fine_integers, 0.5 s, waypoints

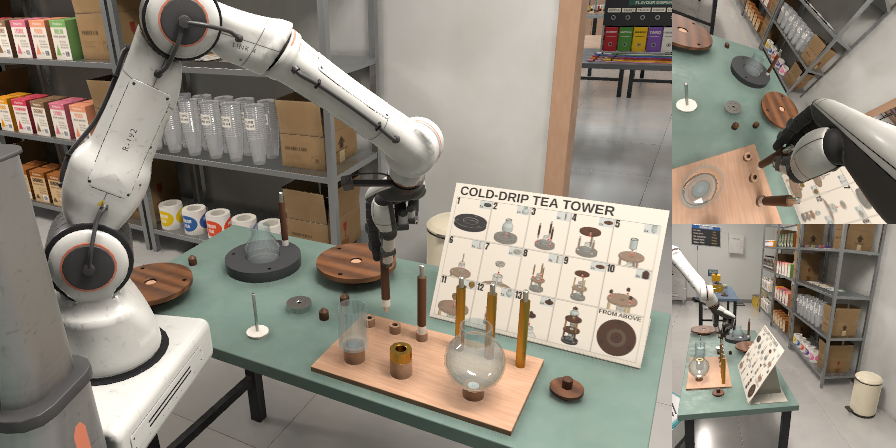R 453 -369 186, 1 -1 -100, 91 41 0, 6, tips 21 52 176, 34 81 178, 9 79 177, -14 58 82, -30 58 74. Camera -641 -561 731, 89 24 -39, 23 -97 -5
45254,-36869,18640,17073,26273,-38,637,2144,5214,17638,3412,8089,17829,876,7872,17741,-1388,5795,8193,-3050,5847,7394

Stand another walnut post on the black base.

50764,-26211,20035,16480,26651,47,0,2322,6580,17212,3204,7191,17526,816,7367,17445,-1449,6083,7921,-3060,5959,7265
